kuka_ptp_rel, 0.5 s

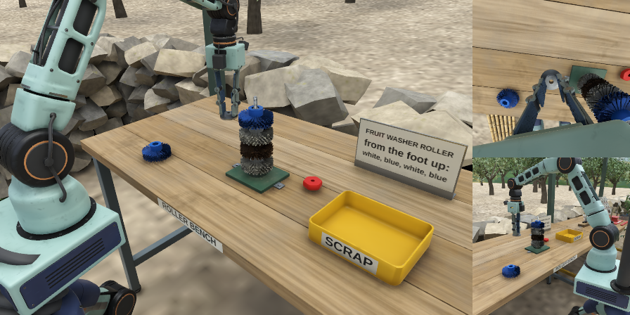R joints 8 29 3 84 -1 67 -15, 565 -56 158, 0 0 -100, 17 -99 -1, 27. Torso joints 249. Base. Camera -227 -634 523, 72 51 -48, 55 -83 -5

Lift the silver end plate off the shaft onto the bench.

PTP_REL {A1 -0.10, A2 7.18, A3 -0.25, A4 6.90, A5 -0.32, A6 -14.11, A7 0.15}
GRIP(16.0)
